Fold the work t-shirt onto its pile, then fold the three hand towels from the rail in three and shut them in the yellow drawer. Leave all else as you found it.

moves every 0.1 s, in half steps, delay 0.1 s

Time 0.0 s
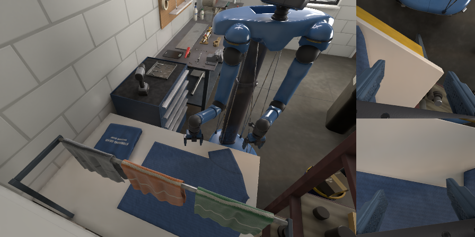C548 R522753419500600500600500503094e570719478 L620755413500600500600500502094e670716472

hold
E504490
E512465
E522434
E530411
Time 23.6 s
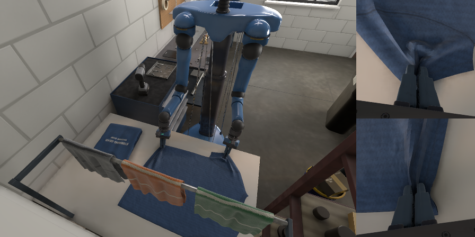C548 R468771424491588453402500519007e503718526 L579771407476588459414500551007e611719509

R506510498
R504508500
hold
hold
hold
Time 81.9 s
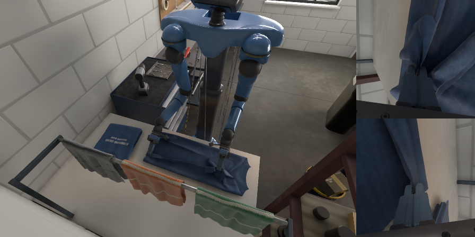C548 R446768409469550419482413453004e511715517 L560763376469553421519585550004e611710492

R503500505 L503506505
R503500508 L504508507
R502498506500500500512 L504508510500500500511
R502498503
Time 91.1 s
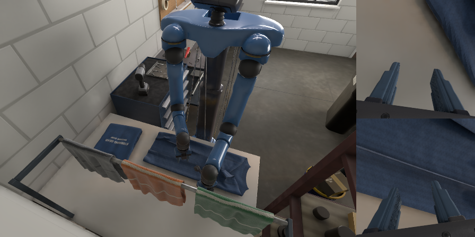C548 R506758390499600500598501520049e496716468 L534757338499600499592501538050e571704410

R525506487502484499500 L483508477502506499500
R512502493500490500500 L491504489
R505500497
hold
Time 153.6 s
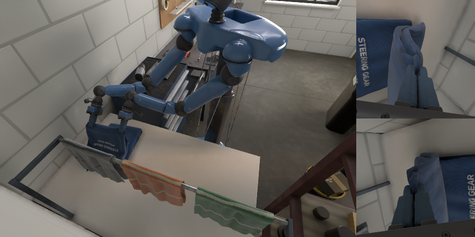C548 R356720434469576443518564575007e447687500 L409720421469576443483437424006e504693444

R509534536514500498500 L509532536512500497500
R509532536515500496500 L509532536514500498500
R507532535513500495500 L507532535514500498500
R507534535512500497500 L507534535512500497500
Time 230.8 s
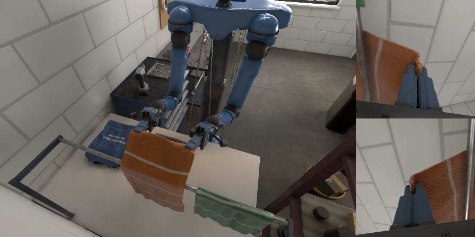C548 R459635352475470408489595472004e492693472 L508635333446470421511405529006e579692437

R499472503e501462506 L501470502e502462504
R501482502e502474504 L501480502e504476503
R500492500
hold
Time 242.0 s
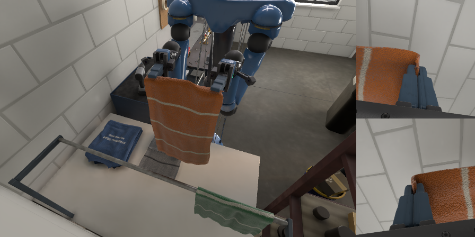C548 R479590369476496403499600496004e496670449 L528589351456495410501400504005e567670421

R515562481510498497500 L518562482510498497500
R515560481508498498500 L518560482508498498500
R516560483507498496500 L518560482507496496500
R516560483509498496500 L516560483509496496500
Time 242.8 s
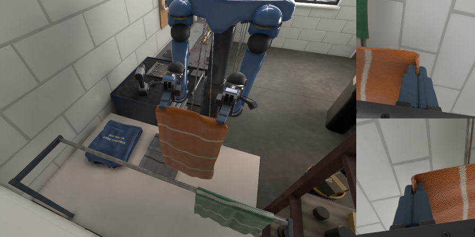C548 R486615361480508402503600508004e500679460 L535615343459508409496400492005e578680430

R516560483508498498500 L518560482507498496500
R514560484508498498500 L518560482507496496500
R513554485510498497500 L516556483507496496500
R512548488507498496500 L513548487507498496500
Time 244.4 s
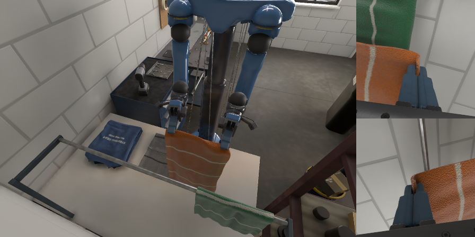C548 R492644355484523404507597523004e502685470 L541644337463523410492403478005e588687441

R503552510507500496500 L504552509510500497500
R504554512510500497500 L505552511509500496500
R504552513512500496500 L506552513509500496500
R507552519512500496500 L507552519512500496500
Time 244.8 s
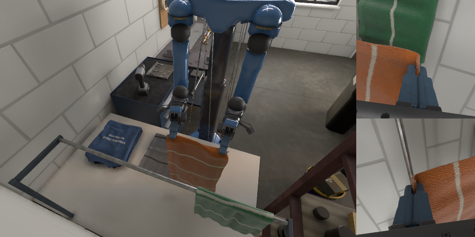C548 R493655357484530406509595529004e502688476 L542655339463530412489405472005e590690446

R507548523512500496500 L509548522512500496500
R511542530512502496500 L511542530511500495500
R514536538510504497500 L514536538509500496500
R515532544511506499500 L516530541510498497500
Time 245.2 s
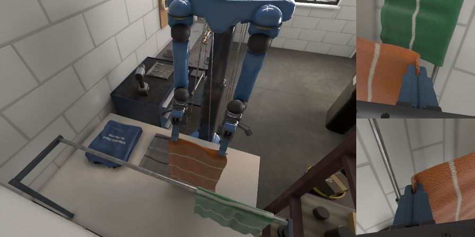C548 R495666363484538409512592536004e503690483 L544666345464538415486408464005e594692453

R515528544511506499500 L517528543510498497500
R517528543510504497500 L518530545509500496500
R517530543510504497500 L517530543509500496500
R514532542511504499500 L516532541509500496500
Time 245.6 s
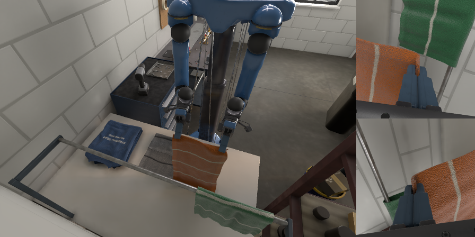C548 R499672373482544412514590542004e504692490 L547672354466544417484410458005e597694461

R513534540513502498500 L515534539511500495500
R515536539512502496500 L514536538512498496500
R515538539512502496500 L514536538512498496500
R514538538513502496500 L515536539513500494500
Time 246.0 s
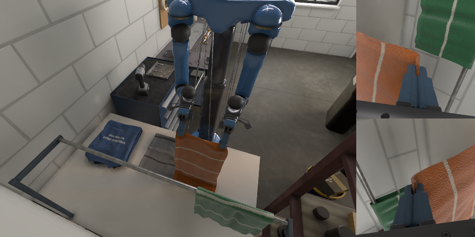C548 R501679380481551416516586548004e504693496 L550679362468551420483414452005e600694467

R514536538513502496500 L515536539513500494500
R513538540514502497500 L514538538513500496500
R513538540514502497500 L514538538513500496500
R514538538513502496500 L515538539513500496500
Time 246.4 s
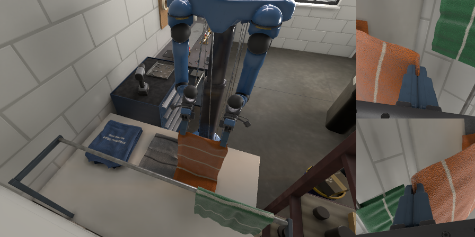C548 R505688390481560422519580557004e504694504 L554688372470560426479420443005e605695476

R514538538513502496500 L515538539513500494500
R515538539516502496500 L514538538513500494500
R514538538516502496500 L514538538513500496500
R514540538513502496500 L514540538515500495500
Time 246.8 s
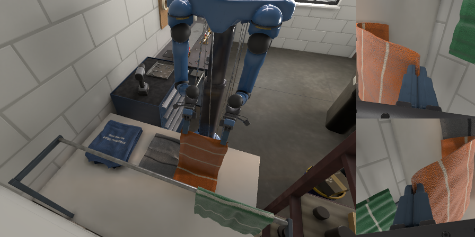C548 R508697399481568429522573565004e503695509 L557697380473568432476427436005e609694482

R514540538513502496500 L514540538514500493500
R512538538516500496500 L514538538514500493500
R514538538516500496500 L515538539515498495500
R515540539515502495500 L515540539515498495500
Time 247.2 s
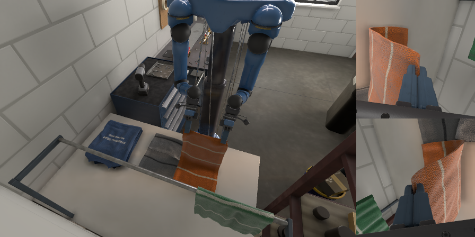C548 R511704406483575436525566571004e502695513 L560704388475575439473434430005e611693486

R515540539515502495500 L514540538515500495500
R514538538516502496500 L514538538515500495500
R512538538518502496500 L514540538514500493500
R514540538518502496500 L514540538514500493500
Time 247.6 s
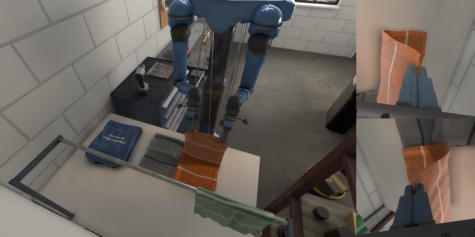C548 R514713414484582445528557577004e500694517 L563713396479582447472443423005e615692491

R514540538518502496500 L514540538517500494500
R514540538516502496500 L514540538517500494500
R514540538516502496500 L514540538517500494500
R514540538518502496500 L514540538517500494500
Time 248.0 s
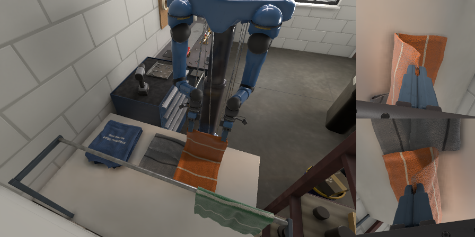C548 R518723424486589457531545584004e499694521 L567723405484590459469456416005e618691495

R513540536518502496500 L514538538517500494500
R512536534517502494500 L512536534514500493500
R511532530515500495500 L510532529513500494500
R508526525512500496500 L508526525512500496500
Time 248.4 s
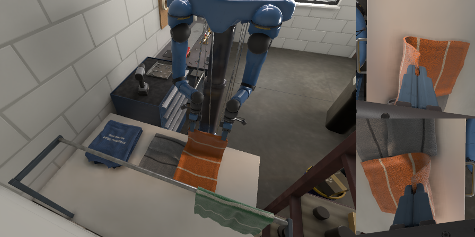C548 R520731431488594468533534588004e498694522 L569731412488594468467466412005e619690497

R507518519508500498500 L507520519510500497500
R503510510506500499500 L504510509
hold
hold
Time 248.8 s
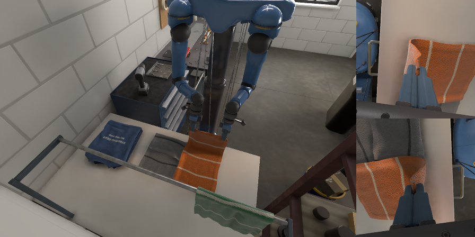C548 R522735435490596474533528590004e498694523 L571735416490596474466472410005e620689498

hold
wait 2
R500502500 L500500500
R500512500e500510500 L500512500e502510499
R500528500e500528500 L500528500e502528499
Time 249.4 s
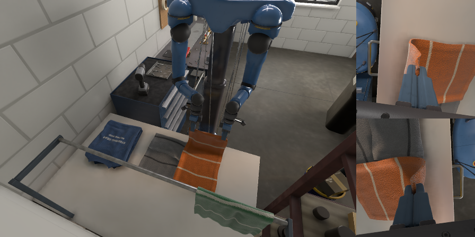C548 R522736435490596474534528590004e498694523 L571736416490596474466472410005e620689498

R500540500e500540500 L501540502e500540500
R500544500e500542500 L500544500e500542500
R501542502e500540500 L500542500e500540500
R501530502e500538500 L500530500e499538498
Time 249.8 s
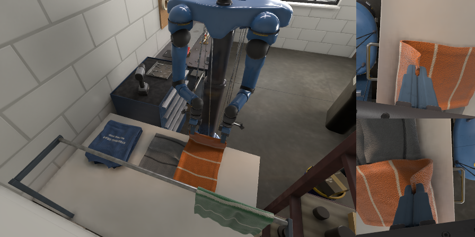C548 R522746435490596474534528590004e498703523 L570746416490596474466472410005e620699498

R500514500e502522499 L500514500e499524498
hold
hold
hold
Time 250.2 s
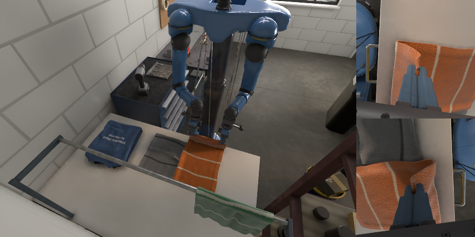C548 R522748435490596474534528590004e498706523 L570748416490596474466472410005e620702498

hold
hold
R497502495504500498500 L498502496504500498500
R494504487505500497500 L495506489505500497500
R491508482508500498500 L493510481507500496500
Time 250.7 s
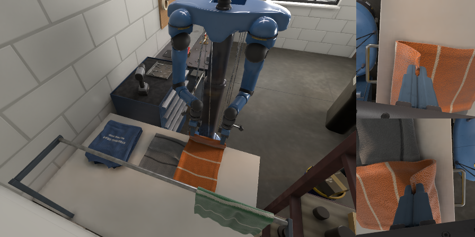C548 R521748434490596475534527590004e498706522 L570748416490596475466473410005e619702497

R490512476512502496500 L490512476509500496500
R488514472513502494500 L489514474513500494500
R488516470513500496500 L488514472515500495500
R488516470513500496500 L489516470515500495500
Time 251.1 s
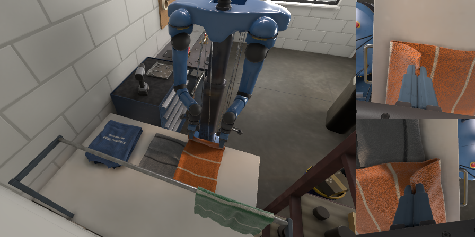C548 R519751428494598483535518592004e502707513 L568751410494598483465482408005e612705486

R488516472515500495500 L488518470513500496500
R488518472515500495500 L488518472513500494500
R488518472515500495500 L491518473514500493500
R488518472514500493500 L491518473515500495500
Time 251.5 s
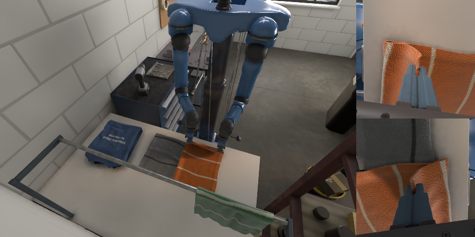C548 R516755422497600494535506593004e504706502 L565755404498600494465493407005e605707475

R490520471514500493500 L488518472515500495500
R489520474515500495500 L489520474515500495500
R489520474515500495500 L491520473515500495500
R489520474513500496500 L491520473515500495500
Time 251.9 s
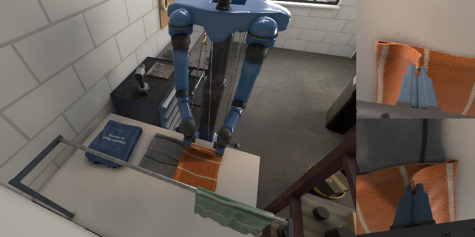C548 R514759417502600504536495593004e504705493 L563759399502600504465504407005e600707467

R491520473513500496500 L491520473513500494500
R490520471513500496500 L489520474511500495500
R488518472511500495500 L488520472512500496500
R490514476509500496500 L491518473510500497500
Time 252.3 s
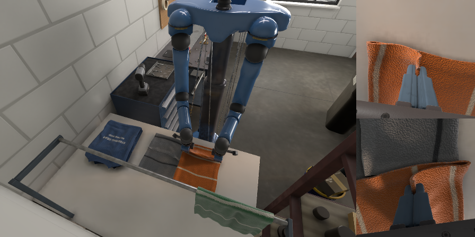C548 R512764410506599516535483592004e504701479 L561764392506599515465517408005e593704453

R491512478508500498500 L493516477507500496500
R493508481506500499500 L494512483505500497500
R494504487 L496508487
R497502495 L498504492502500499500
